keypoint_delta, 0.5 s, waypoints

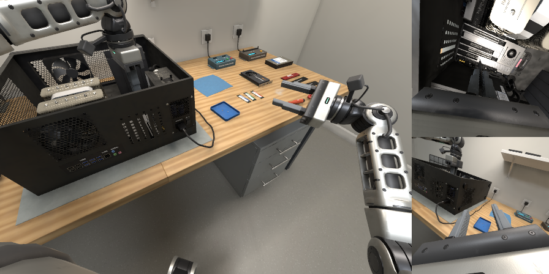R 213 242 409, -83 0 55, 47 -51 72, 50. L -215 253 459, 0 100 0, -62 0 78, 8. Camera 408, 0 71 70, 100 0 0

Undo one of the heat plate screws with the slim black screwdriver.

R500500500500500500500500500 L500491503522501498479501502
